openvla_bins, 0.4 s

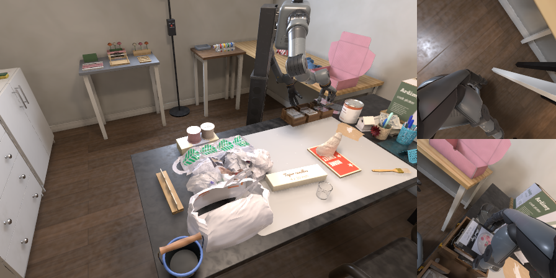R 772 -254 1544, 0 81 58, 93 -22 30, 75, tips 17 0 124, 28 92 125, 6 92 125, -14 43 56. L 767 -318 1966, 40 81 -43, -4 -45 -89, 96, tips 17 13 122, 29 -106 123, 6 -107 125, -18 -107 121. Base. Camera 1570, -1 -81 -59

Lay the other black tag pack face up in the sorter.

129 131 130 128 128 128 159 128 128 128 128 128 128 128 128 128 128 128 128 128 128 128 128 128 128 255 128 128 128 128 128 128 128 128 128 128 128 128 128 128 128
